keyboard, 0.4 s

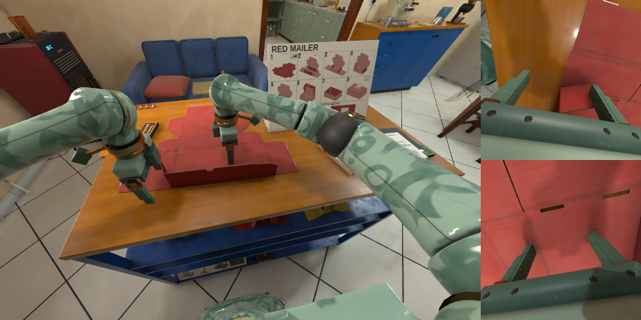R -40 403 400, -1 100 0, 17 0 -99, 88. L -233 365 244, 0 100 -1, -14 1 99, 99. Base. Head -11 49. Camera 417, 0 75 66, 100 0 0

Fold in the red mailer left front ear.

L> d46 w15 x22
